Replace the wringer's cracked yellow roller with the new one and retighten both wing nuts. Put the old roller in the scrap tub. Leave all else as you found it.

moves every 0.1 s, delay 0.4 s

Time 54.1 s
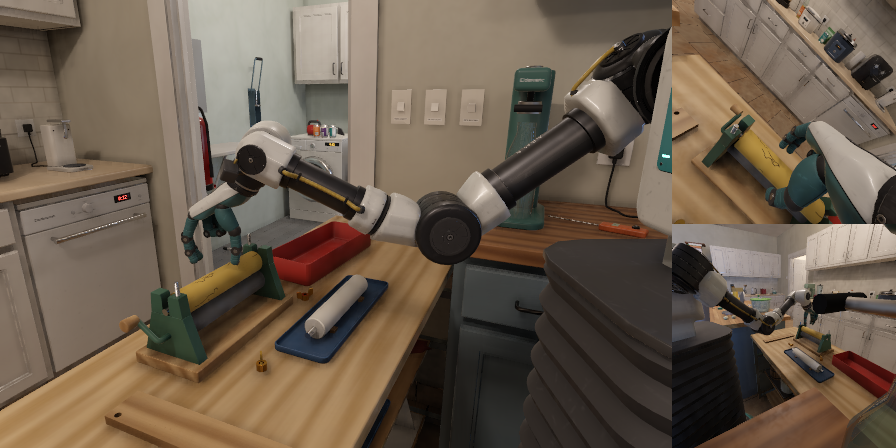C517 R445570428500600499404501527060t515509625i524584626m506584625r490541566l478539560e541550406

R501519499
R501511499
hold
hold
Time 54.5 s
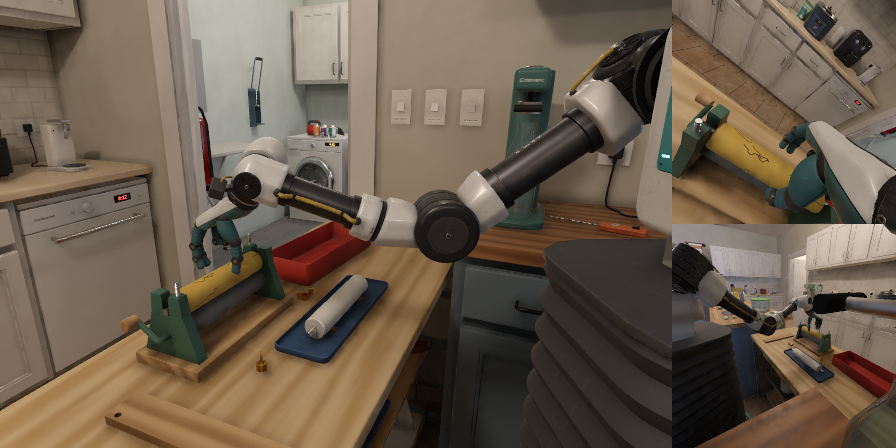C517 R444579436500600500410500543060t515509625i524584626m506584625r490541566l478539560e541550408

hold
R501498498t500506500i500495500m500494500
R501499498t500512500i500489500m500488500
Rt500512500i500488500m500488500
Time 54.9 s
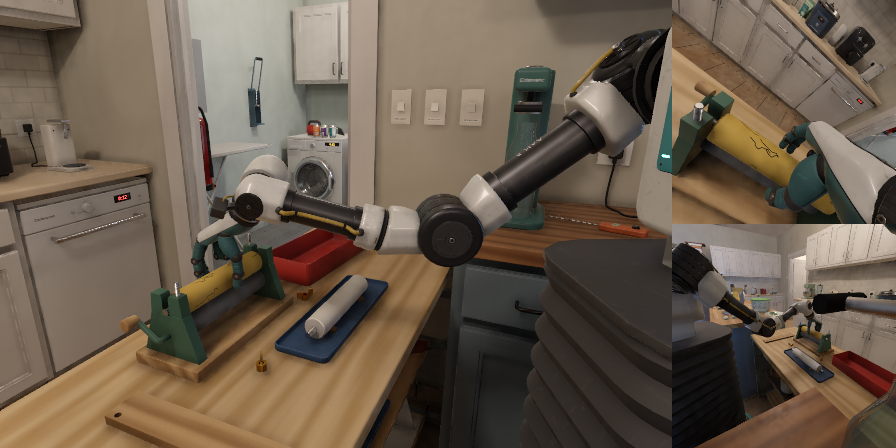C517 R444585436500600500410500543060t515509625i524584626m506584625r490541566l478539560e542552408

R501500499t500511500i500487500m500488500
Rt500499500i500499500m500499500
Rt501516496i499493498m500494497r500500498l500500498
Rt503532490i498486496m499487494r500500497l501500497
Rt504541484i498480494m499481492r500500497
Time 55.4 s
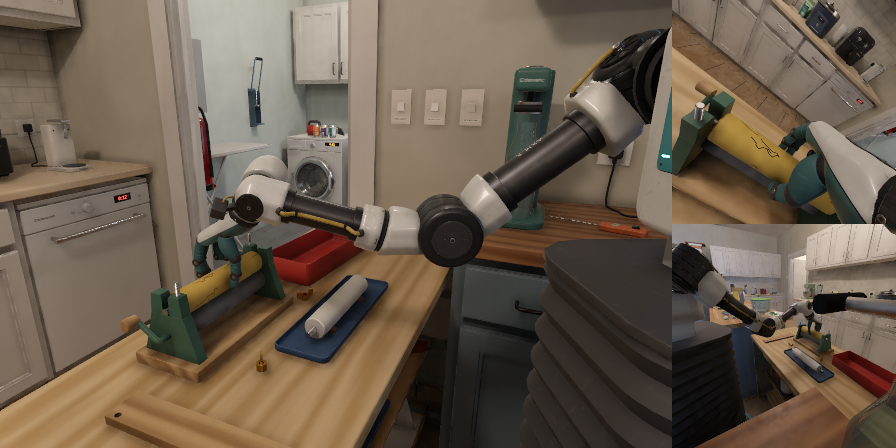C517 R444585436500600500410500543041t515519625i524575626m506574626r490541566l478539560e543552408

Rt504539485r500500497l501501497
Rt505540484i498477493m499478492r500500497
Rr500500497l500500498
R501496500i497477493r500500497l500500498
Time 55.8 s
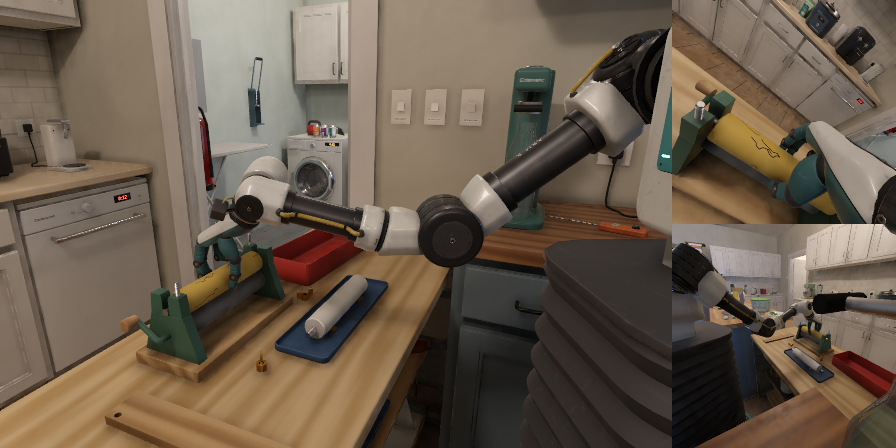C517 R444585436500600500410500543038t515520624i524573626m506573625r490541564l479539558e543552408

hold
Rr500501497l500501498
R501496499
hold
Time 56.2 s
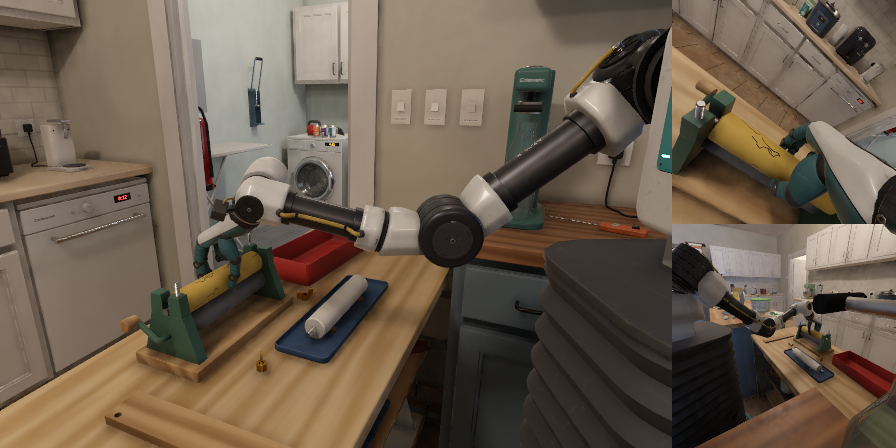C517 R444585436500600500410500543036t515521624i524572625m506572625r490540561l479540555e543552408

Rr499501499l500501498
R501491499
R501484499
R501475499t504540484r500501499
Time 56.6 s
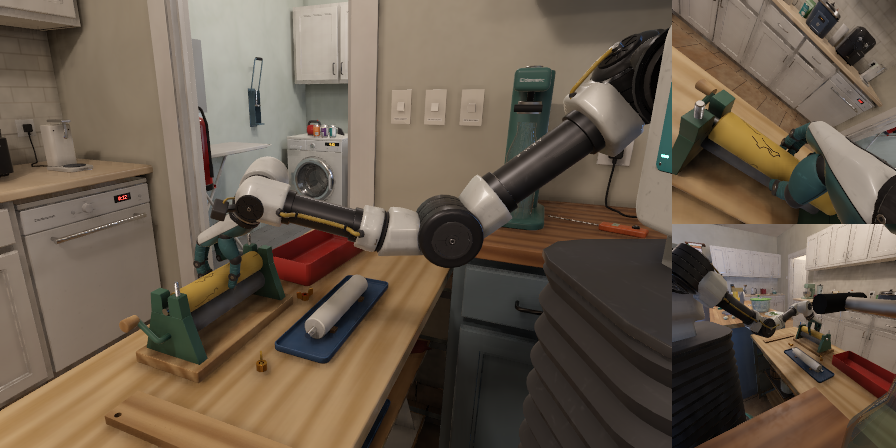C517 R444585436500600500409500542036t515521624i523572625m505572625r490541558l478541553e543552408

R501468499
R501457500
R502449503500501500500
R507453515
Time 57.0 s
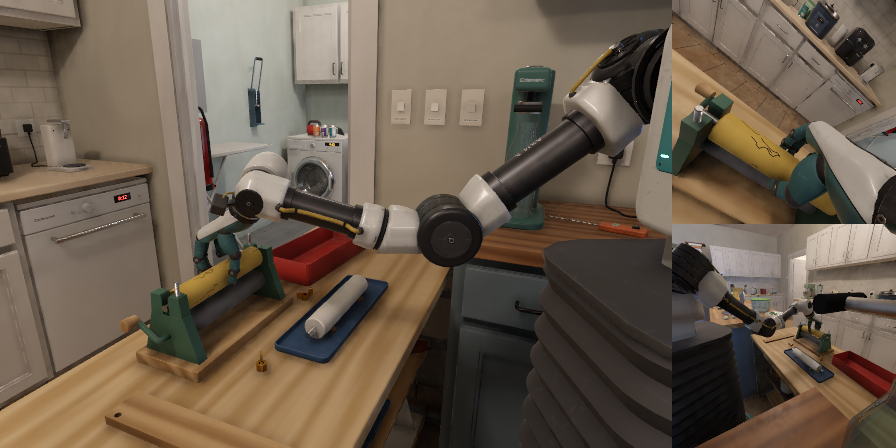C517 R444582436500600500409500542036t515521624i523572625m505572625r490542556l478542551e542552408

R515470533500501500500
R521486548500502500500
R522494553
R522496553500502500500
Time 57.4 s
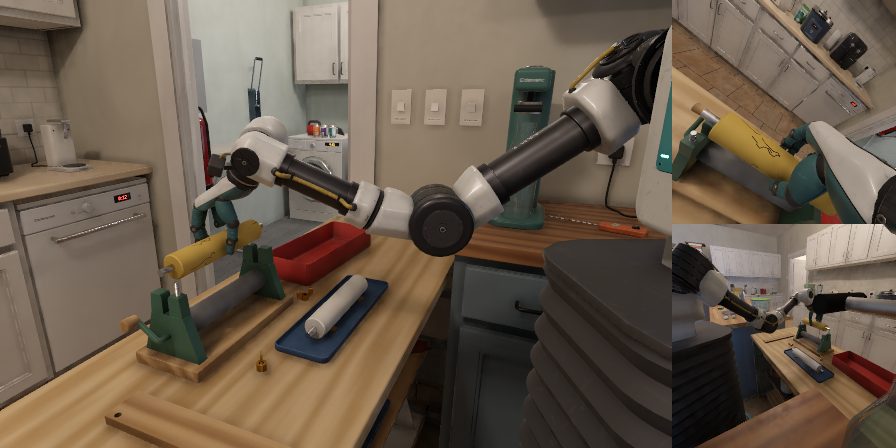C517 R444566437500600500410500543036t515521624i523572625m505572625r490543556l478542551e539548409

R522496551
R522496551500502500500
R522495552500502500500
R522497552500502500500
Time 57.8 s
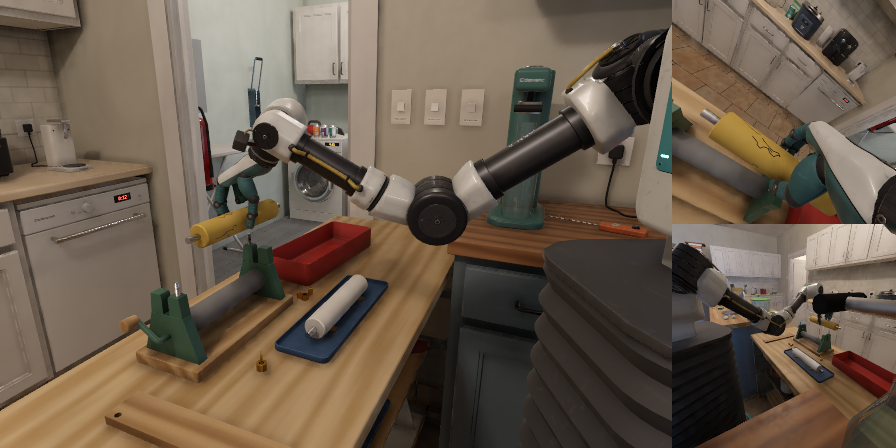C517 R452561456499600500411500545036t515521624i523572625m505572625r490543556l478542551e542547421

R522497552
R522497552500502500500
R522496552
R522495552501502500500
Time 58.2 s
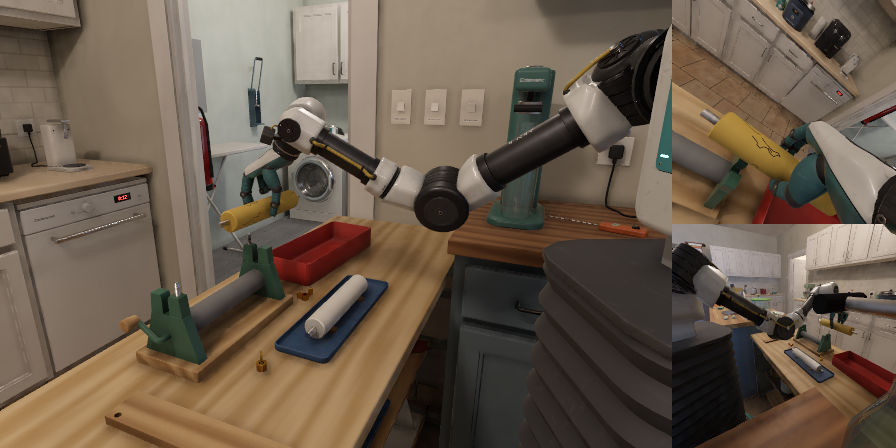C517 R460561477500600500412500547036t515521624i523572625m505572625r490543556l478542551e549546438

R522495552501502501500
R522496551
R522496549500502500500
R520496544500502500500
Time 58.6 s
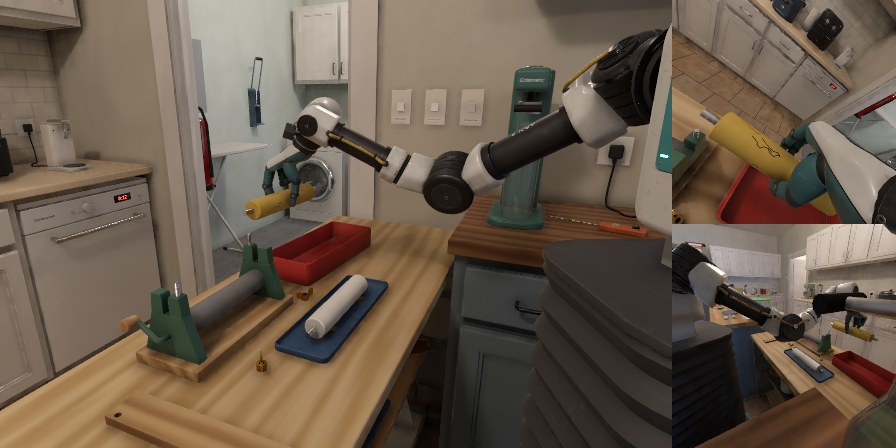C517 R469561499500600499413500549036t515521624i523572625m505572625r490543556l478542551e556542452

R517496537
R513496528501501500500
R509496518
R506496510501501500500
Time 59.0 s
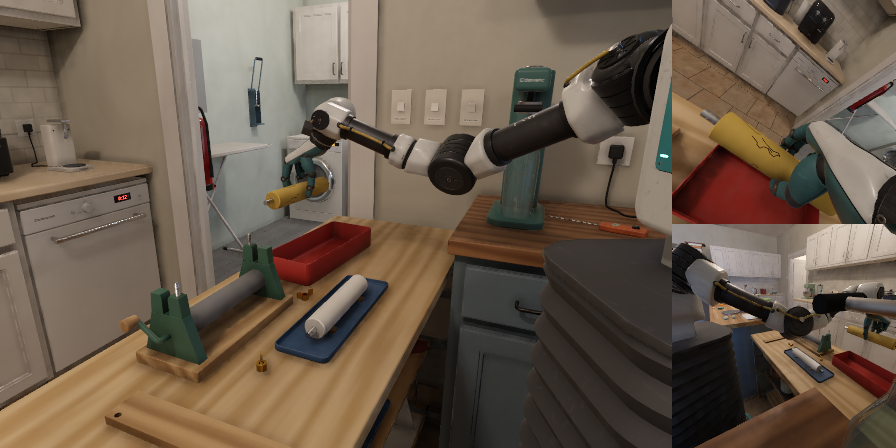C517 R477561520500600499414500551036t515521624i523572625m505572625r490543556l478542551e561534461

R504496503
Rt503540484
hold
hold
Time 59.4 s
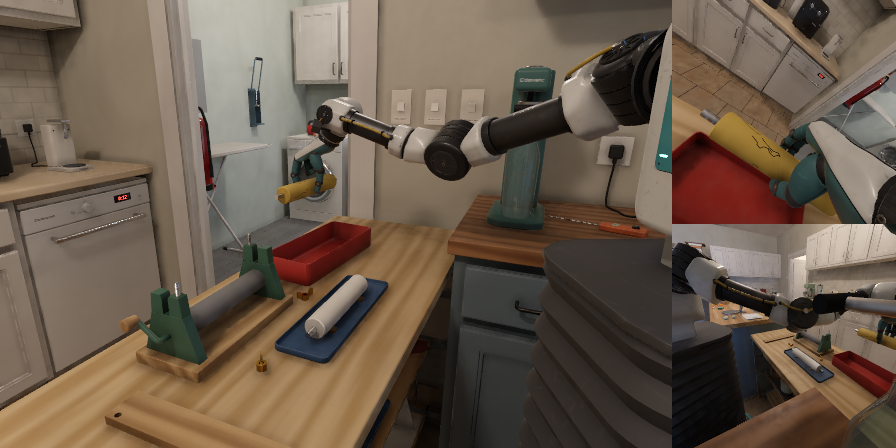C517 R482561531500600499415500552036t515521624i523572625m505572625r490543556l478542551e560528464

hold
hold
R503497497
hold
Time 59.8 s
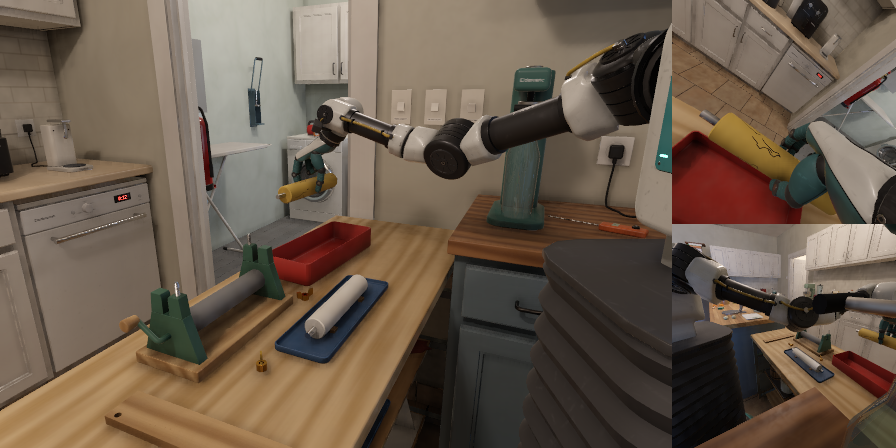C517 R482561532500600500415500553036t514521624i523572625m505572625r490543556l478542551e559527464

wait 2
R505504496
R508514494
R513527491
R515534490
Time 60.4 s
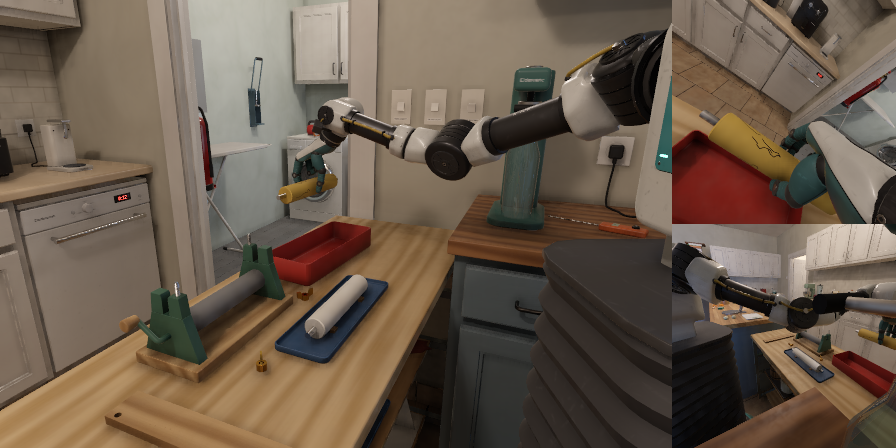C517 R482561532500600500415500553036t514521624i523572625m505572625r490543556l478542551e560527464

R517541489
R516542490
R513540491
R509536494
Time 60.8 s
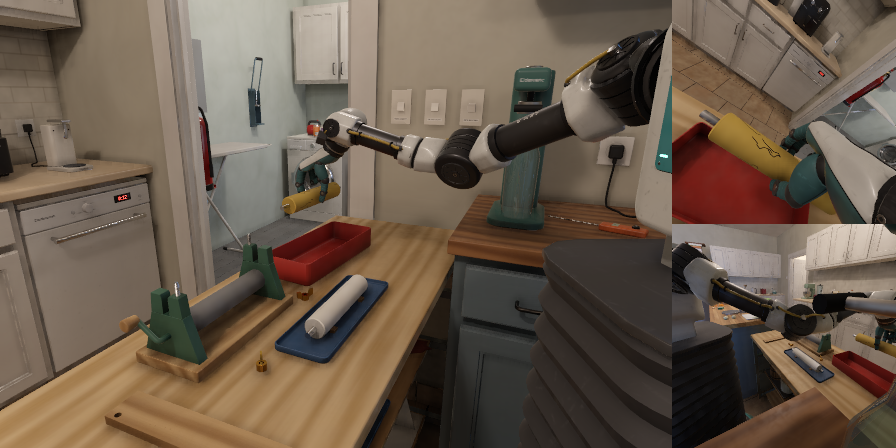C517 R484567530500600500415500553036t514521624i523572625m505572625r490543556l478542551e565532465

R505531496
R503528497
R502525498
R502522498
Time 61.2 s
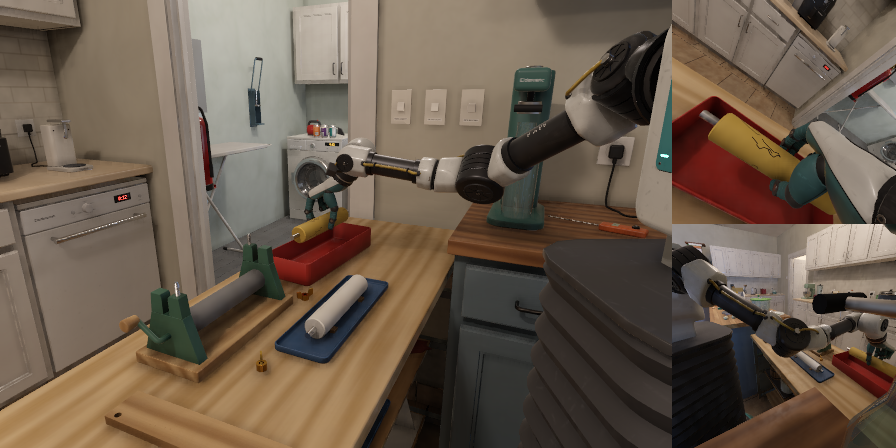C517 R491587526500600500415500553036t514521624i523572625m505572625r490543556l478542551e576541465

R502517498
R501511498
R501504499
hold
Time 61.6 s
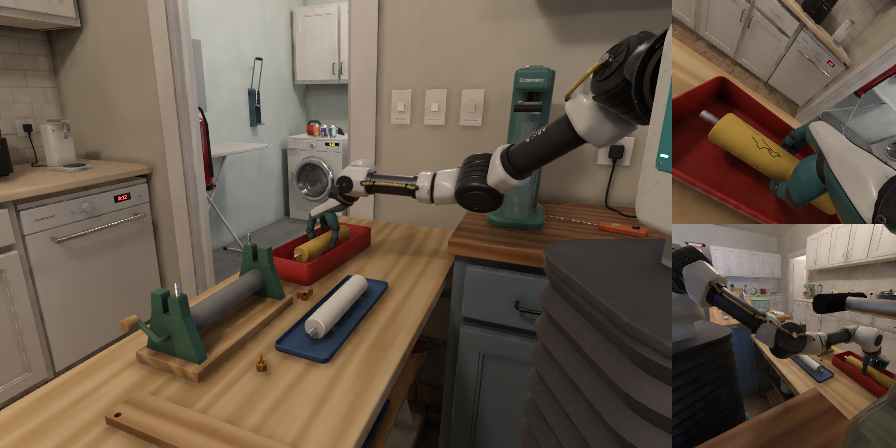C517 R491600526500600500415500553036t514521624i523572625m505572625r490543556l478542551e574544462

hold
hold
hold
R501496499
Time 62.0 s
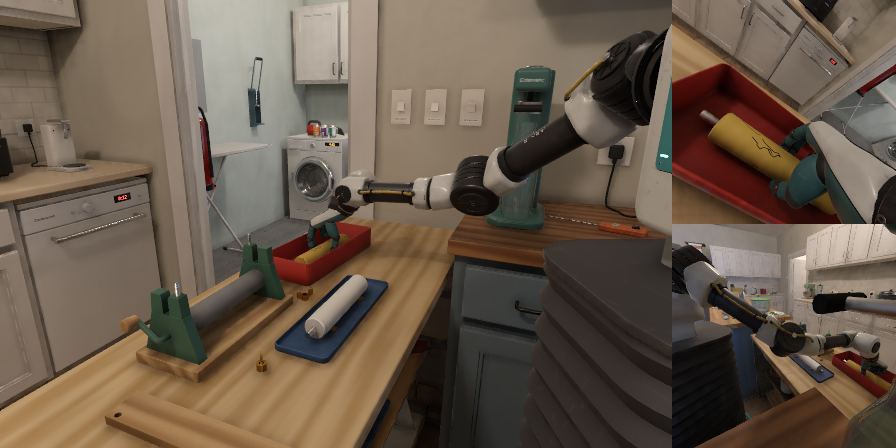C517 R491605526500600500415500553036t514521624i523572625m505572625r490543556l478542551e571545460

R501496500
hold
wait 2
Rt501522495i499488498m501489497
Rt500499500i500499500m500499500
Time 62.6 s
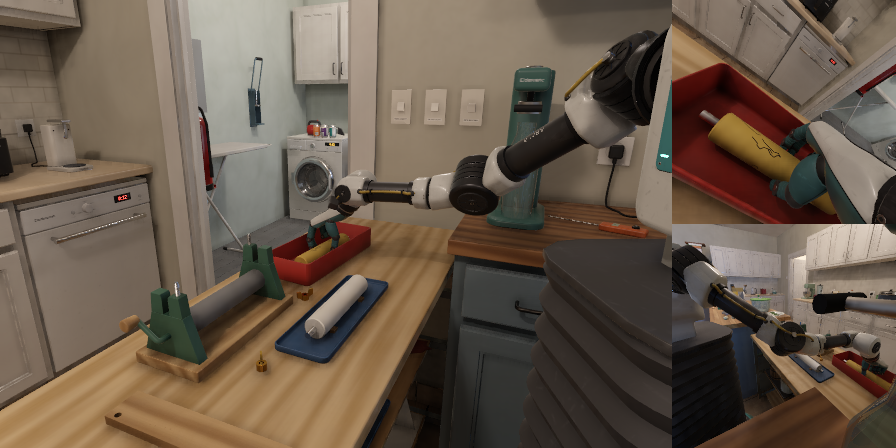C517 R491605526500600500415500553036t514521624i523572625m505572625r490543556l478542551e571545460

Rt500498500i500502500m500502500
Rt500497500i500504500m499504500
Rt500491499i500510499m500510499r500499502l500499501
Rt501490499i500511499m500511499r500497503l501497503
Rt501494500i500505500m501505500r500498506l500499504
Rt501500500m501500500r500499504l500499503
Ri500498500r500500503l501499505
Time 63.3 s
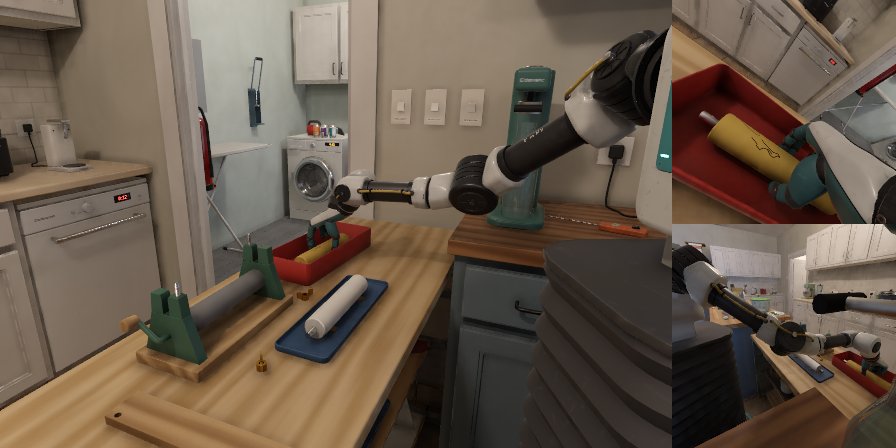C517 R491605526500600500415500553043t514518624i523575626m505575626r490543556l478542551e571545460

Rt500502500r500500502l501499504
R501498497r500500502l501500504
Rr500500502l500500502
Rr500500502
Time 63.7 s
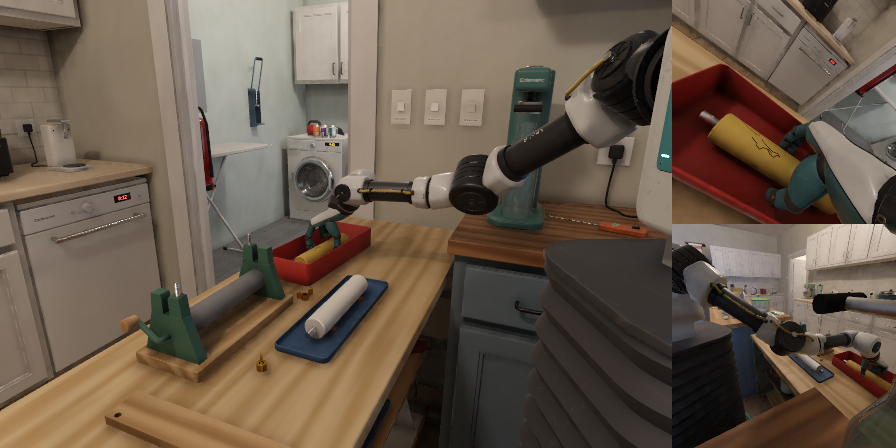C517 R491605526500600500415500553060t515509624i523584625m506584625r490540561l478540554e571545460

Rr500500502
hold
R502492499t500499500i500501500m500501500
R502483499
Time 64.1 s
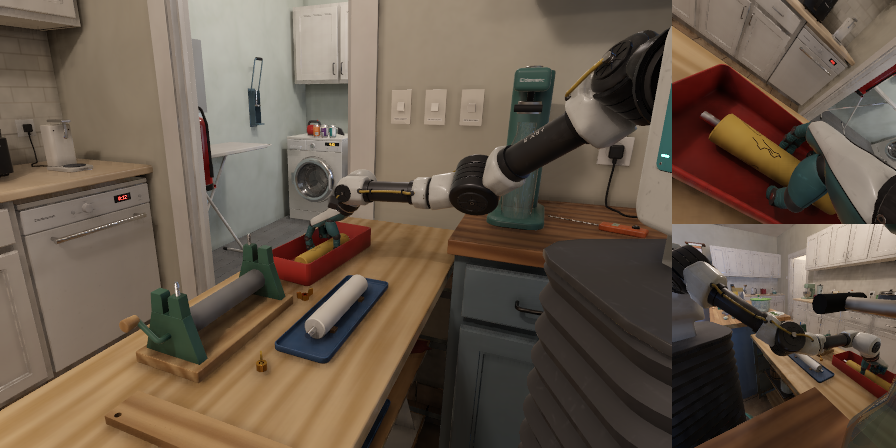C517 R491605526500600500415500553056t515511624i523582625m506583625r490540564l479539559e571545460

R502470497
R502459493500499500500
R503458483
R506471465500498500500
R508486450
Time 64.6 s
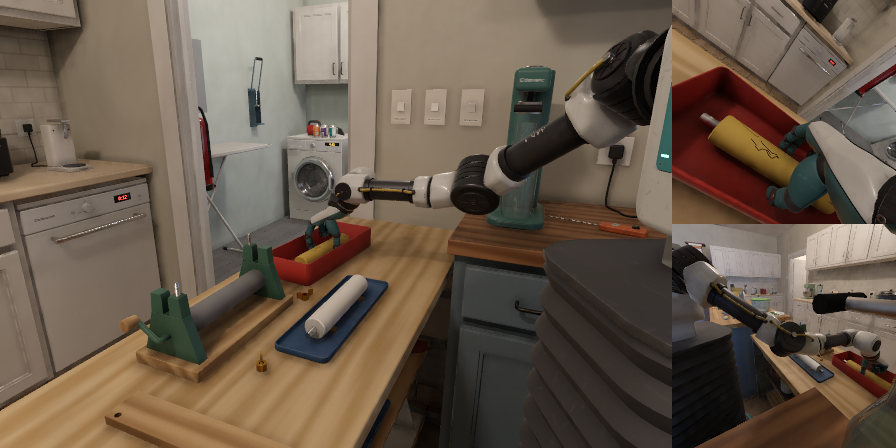C517 R491603526500600500415500553058t515511624i523583625m506583625r490540566l478539560e572545461

R508496444499498500500
R507499444499498500500
R507501443499497500500
R508501443499497500500
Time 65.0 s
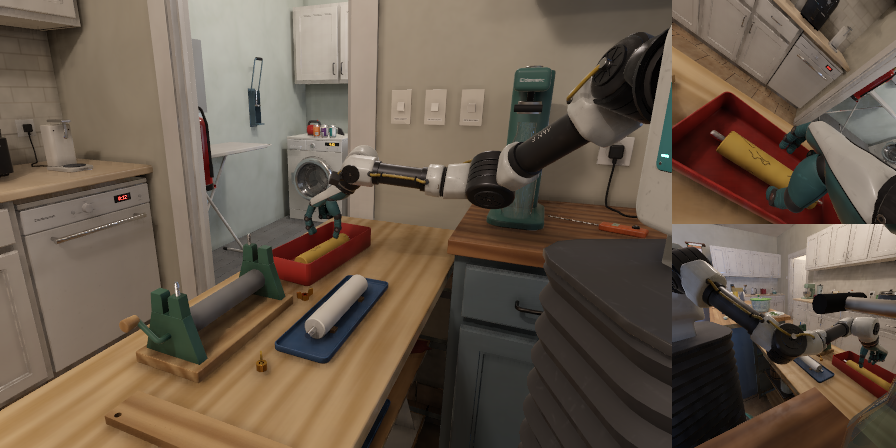C517 R492589519500600501414499552058t515511624i523583625m506584625r490540566l478539560e583544466

R508501443
R507501443500498500500
R507501443500497500500
R507501445
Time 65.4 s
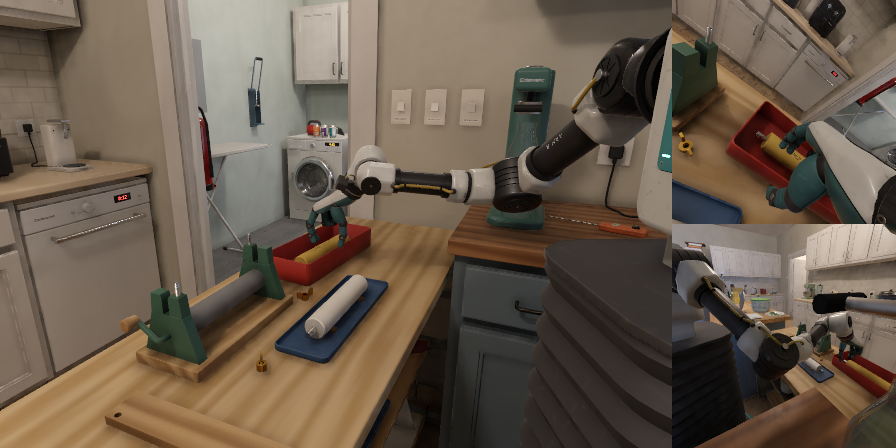C517 R495588497500600501413499549058t515511624i523583625m506584625r490540566l478539560e595547466

R506501447499498499500
R505500452499498499500
R504499460
R504499470500498500500
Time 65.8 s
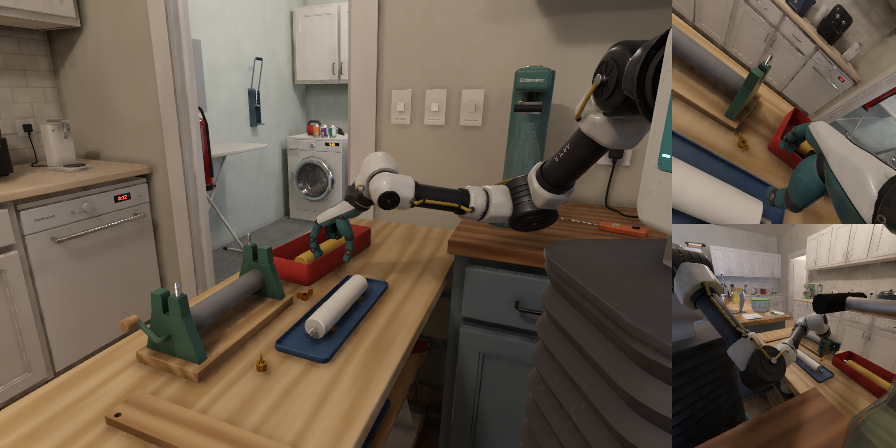C517 R497589477499600501412499547058t515511624i523583625m506584625r490540566l478539560e599556459

R503500478
R502500487
R501499493
hold
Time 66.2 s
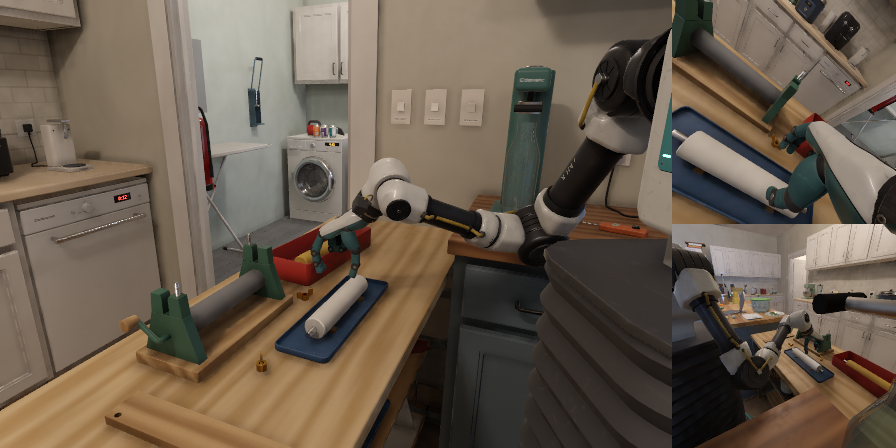C517 R500589455500600500410500544058t515511624i523583625m506584625r490540566l478539560e598568443

hold
hold
hold
hold
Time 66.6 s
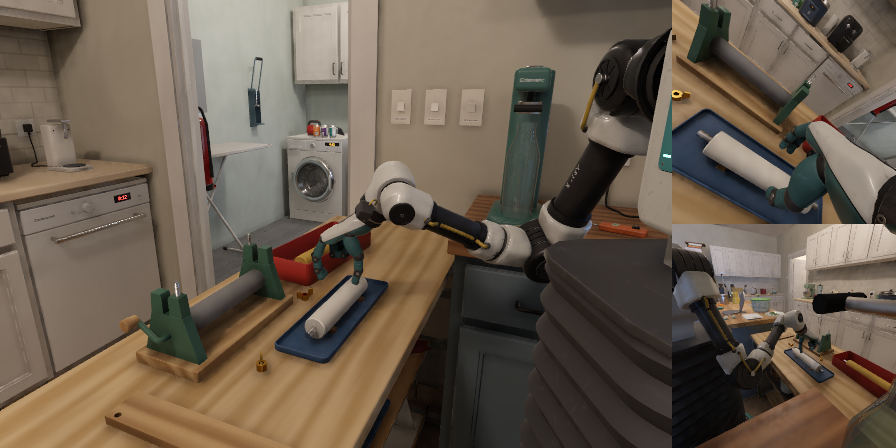C517 R500590449499600500410500543058t515511624i523583625m506584625r490540566l478539560e597572436

R499499500
hold
hold
R500499499
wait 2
R501509498t500499500i500501500m500501500
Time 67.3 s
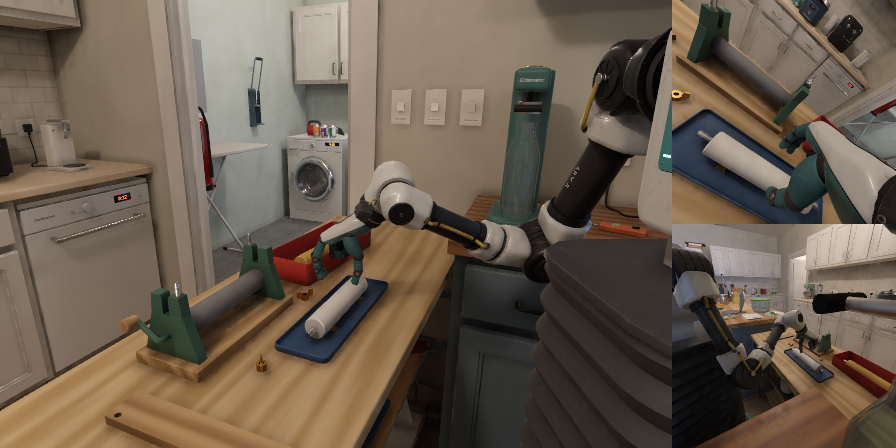C517 R500590450500600500410500543058t515511624i523583625m506584625r490540566l478539560e597571436

R501519498
R501527498
R500527498
R501523499
R501516499
R500508499
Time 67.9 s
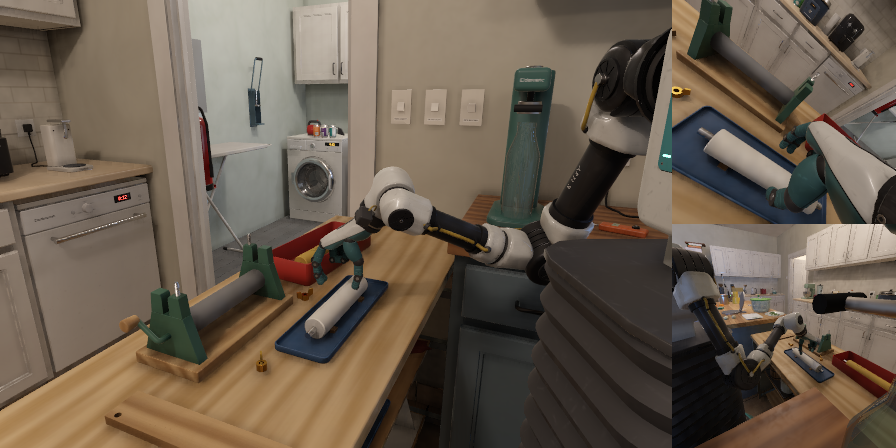C517 R500594449500600500410500543059t515510624i523584625m506584625r490540566l478539560e598572434

hold
R500499499
hold
hold
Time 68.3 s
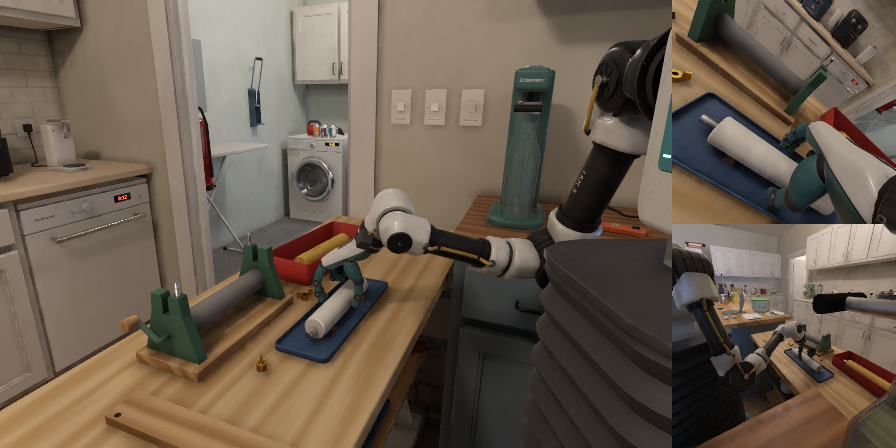C517 R500604449500600500410500543060t515510624i523584625m506585625r490540566l478539560e600574431

Rt500513500i500488500m500488500
R500499499
R500500499t500512500i500488500m500488500
Rt500497500i500495500m500492500
R501500499t501513497i499494499m500495498r500500499l500501499
Rt503531491i499488496m500489495r500500497l501500497
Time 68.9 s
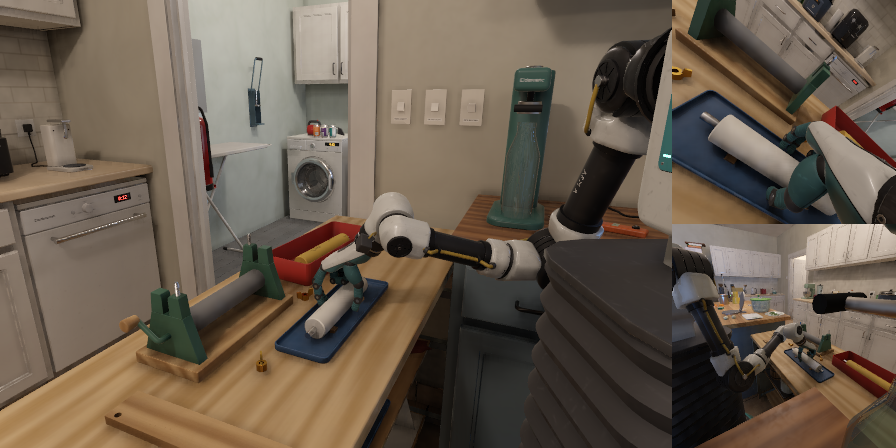C517 R500604449499600500410500543059t515510624i523583625m506584625r490540566l478539560e601574430

R501500499t504543484i498482495m499484493l501501497
Rt504540486i498481495m499483494r500500497
Rt504541485i498479494m499480493r500500497l501500498
R500494500l500500498
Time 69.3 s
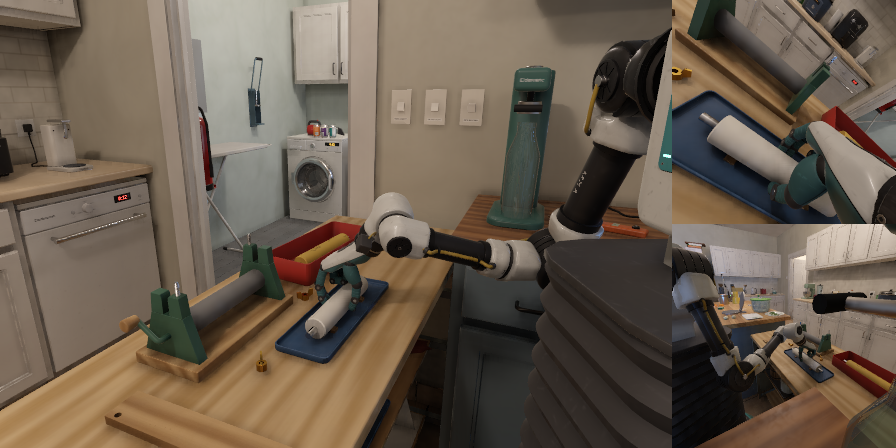C517 R500605449499600500410499543040t515517624i523572625m506572625r490540566l478539559e600574430

R500486500r500500497l500500498
R496474498
R489464496r500501497l500501498
R478461493
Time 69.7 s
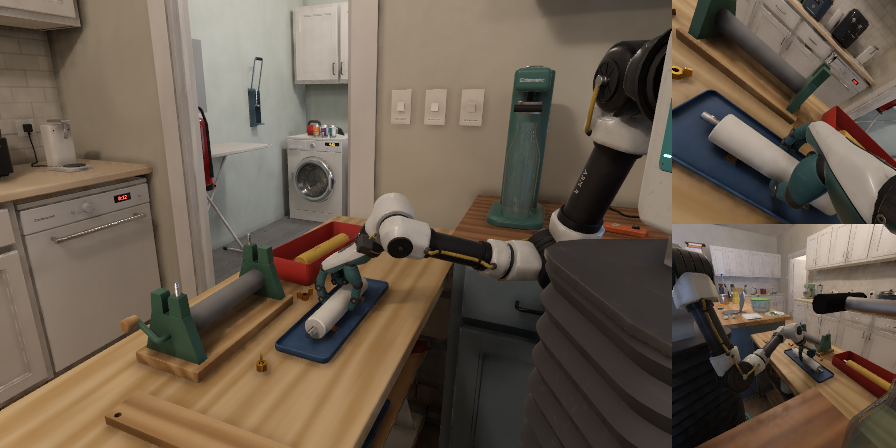C517 R501605449499600500410500543037t515521624i523573625m506573625r490540562l479540556e601574430

R466465490
R456468487r500501499l500501498
R453470487
R454469487
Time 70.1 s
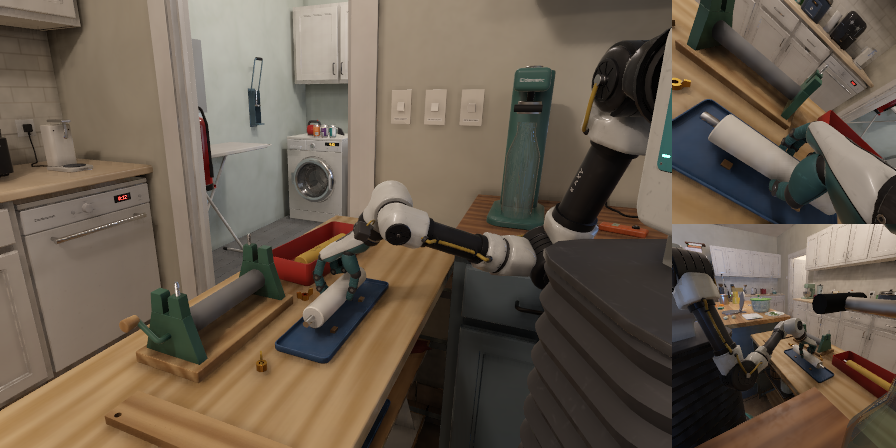C517 R499597449500600500410500543037t515521624i524573625m506573625r490540559l479540554e597573431

R455469488r499501499
R456469487501501500500
R456469487
R457470487
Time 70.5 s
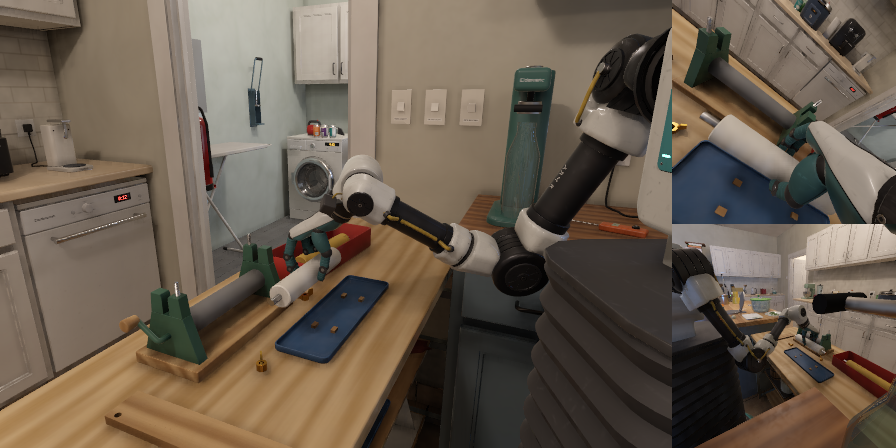C517 R483585445500600500410500543037t515521624i524573625m506573625r490541557l478541551e576571423

R458471488
R463474489
R469477491
R477482493500500501500
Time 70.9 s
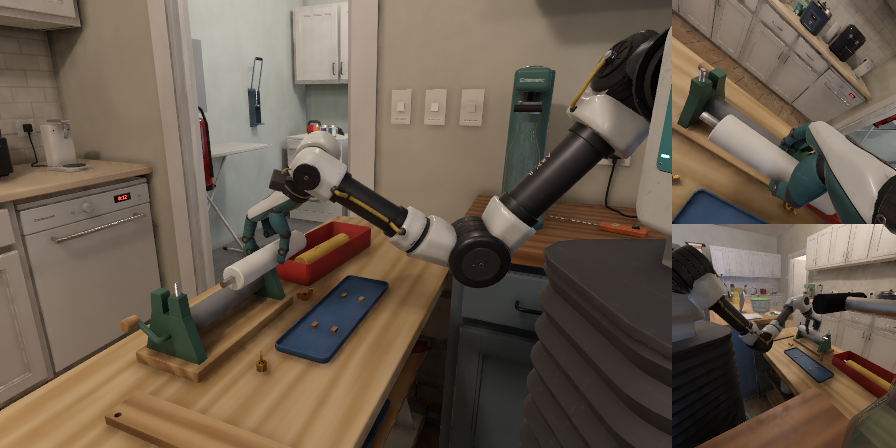C517 R464574441501600500410501544037t515521624i524573625m506573625r490542556l478542551e555562414

R485486495
R492490496
hold
R500496499
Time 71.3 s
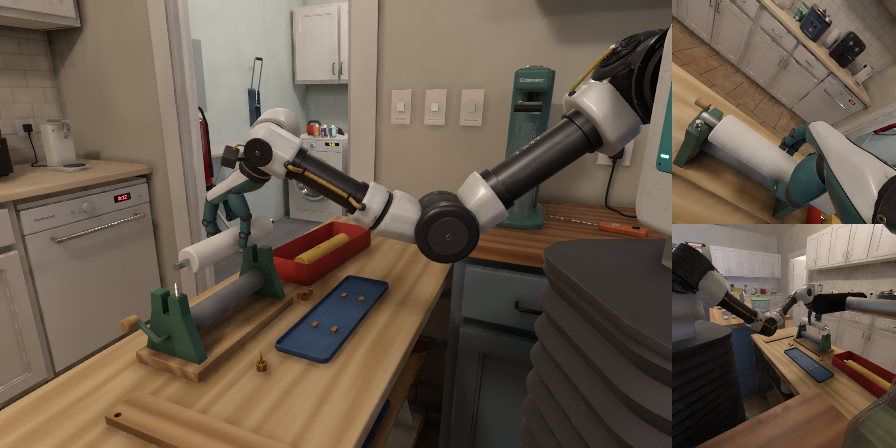C517 R450565437501600500410501544037t515521624i524573625m506573625r490542556l478542551e541549409

R501497499
R501497499
hold
hold
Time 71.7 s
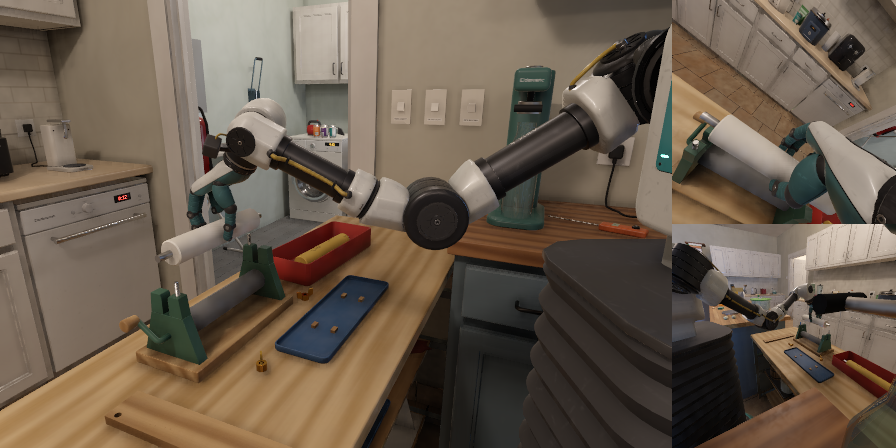C517 R444561435500600500410500544037t515521624i524573625m506573625r490542556l478542551e537545408

hold
R502496499
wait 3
R501507499
R501517499
R501528498
R500531498
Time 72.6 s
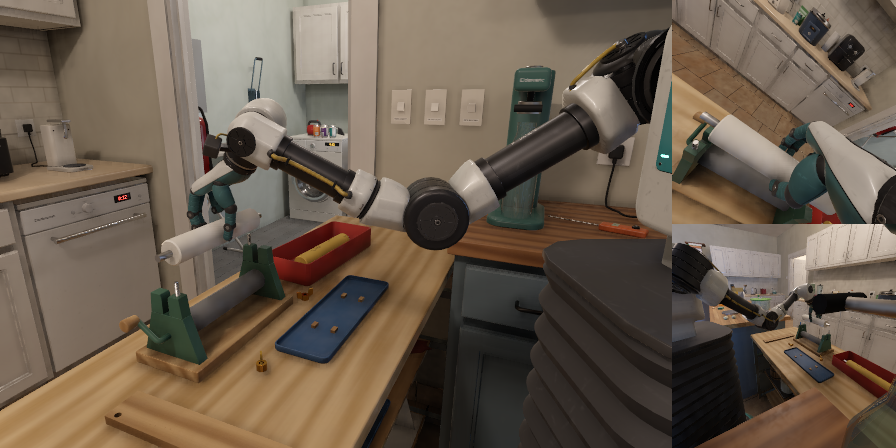C517 R444561436500600500410500544037t515521624i524573625m506573625r490542556l478542551e537545408

R501530498
R501522499
R502516499
R502513499
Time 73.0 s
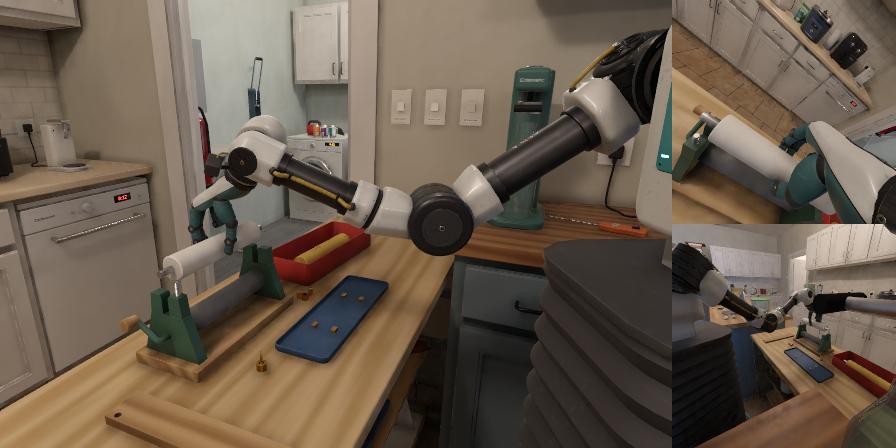C517 R443568436500600500410500544037t515521624i524573625m506573625r490542556l478542551e539547408

R501511499
R501510499
R501504499
hold
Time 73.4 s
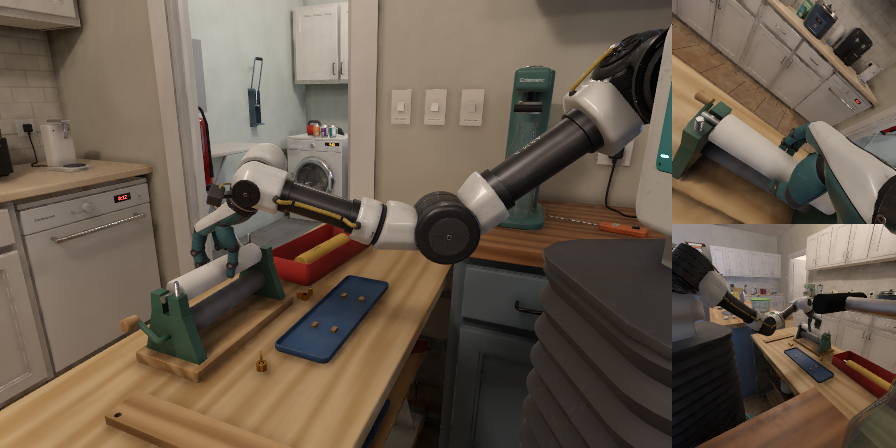C517 R443580435500600500410500543037t515521624i524573625m506573625r490542556l478542551e541550407

Rt506541484r500501499
R501497499
hold
Rt502522495i499489498m500490497
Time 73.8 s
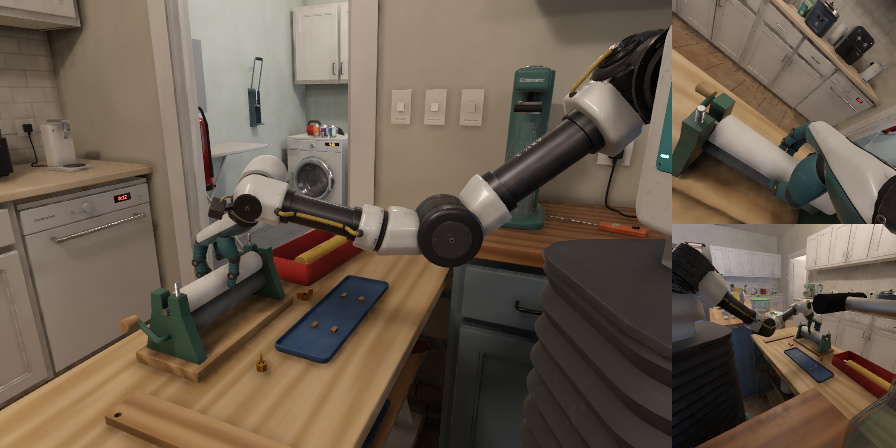C517 R443585435500600500410500544037t515521624i524573625m506573625r490542556l478542551e542551407

Rt499500500i500499500m500499500
Rt500498500i500502500m500502500
Rt500497500i500504500m500504500
Rt500490499i500511500m500510500r500498502l500499501
Rt500485499i500514500m500514500r500497504l501498505
Rt500490500i500508500m500509500r500500505l500499504
Rt500497500r500500504l500499502
R501497499t501497500i500504500m500504500l501499504
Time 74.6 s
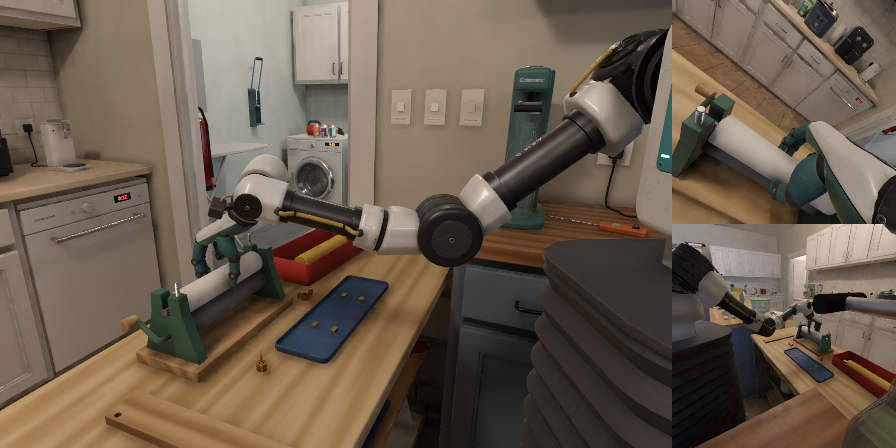C517 R443584435500600500410500544043t515517624i524575625m506576625r490543556l478542551e542551407

R501488499r500500502l501499504
R501477498500499500500r500500502l501500504
R502467493500496500500r500500502
R503464486500491500500r500500502
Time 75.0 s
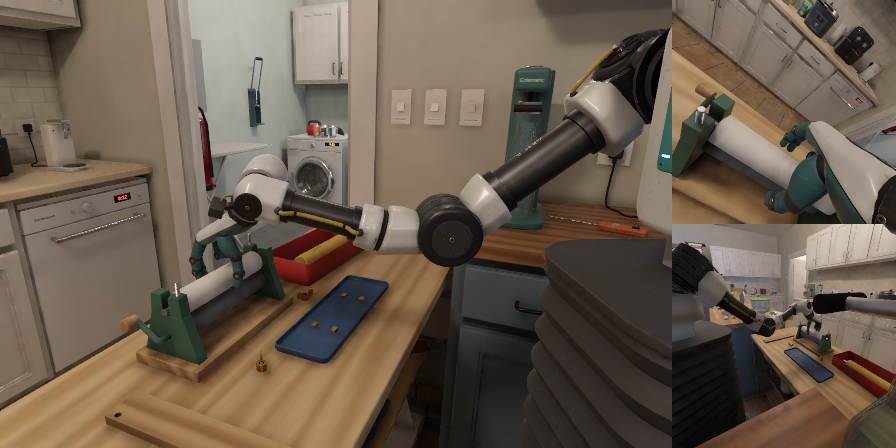C517 R443584435500600500410500544068t514505624i524587625m506588625r490541561l478540555e542551407

R504470477500486500500r500500502
R504482472500483500500
R505490468500481500500r500499501
R505491468500480500500
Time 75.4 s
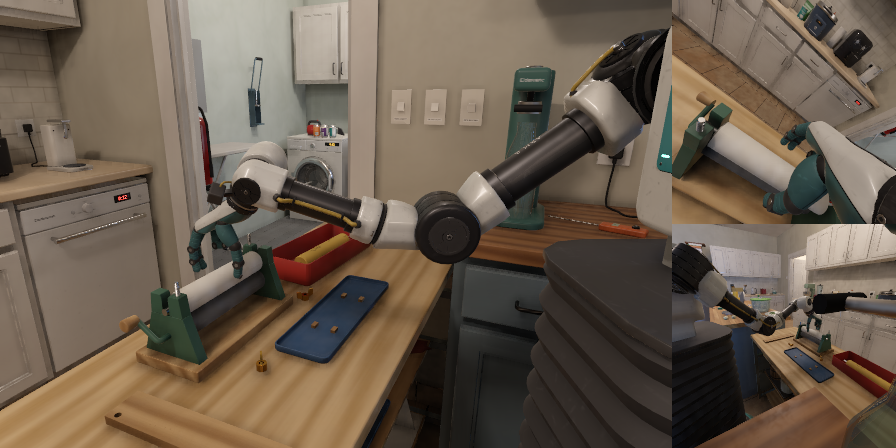C517 R444577435500600500409500542074t515502624i524591625m507591625r490541564l479539559e541550407

R505490468500480500500
R505490469500480499500
R505490468500480500500
R505490469500480500500
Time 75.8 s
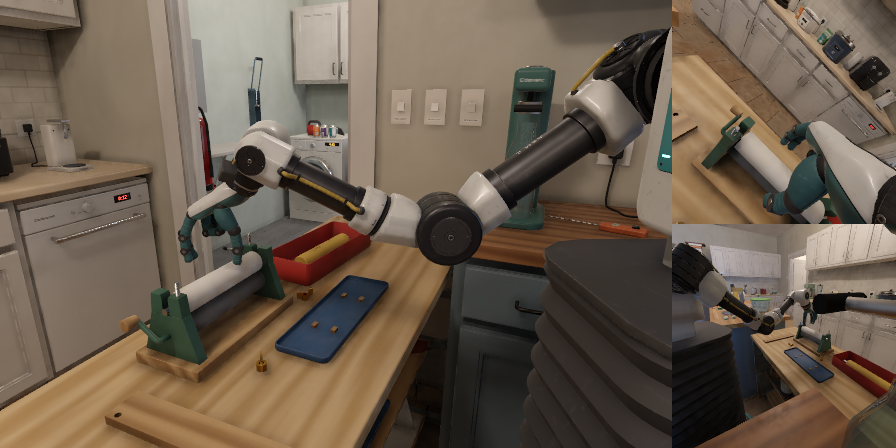C517 R445569424500600500402500521074t515502624i524591625m507591625r490541566l479539560e541550404

R505494468499480500500
R504498469499480500500
R504506469500481500500
R505512468500481500500
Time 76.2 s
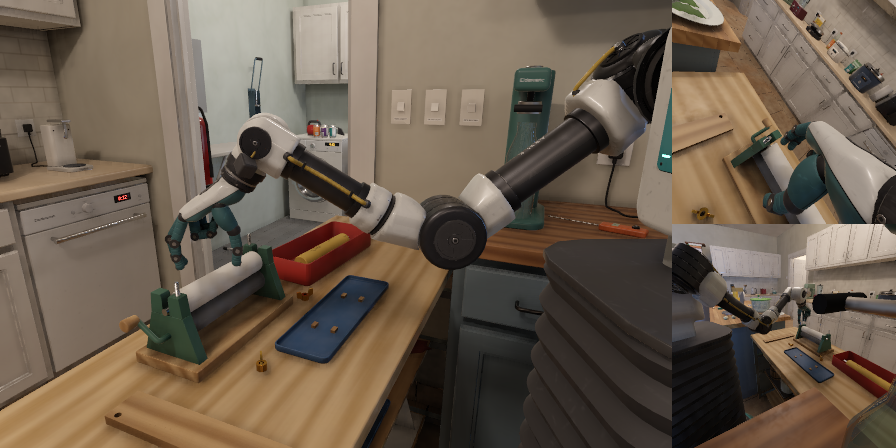C517 R446566412500600501400500493074t515502624i524591625m506591625r490540566l479539560e541550400

R505520468500481500500
R505524468500480500500
R505528469500480500500
R505528469499480500500
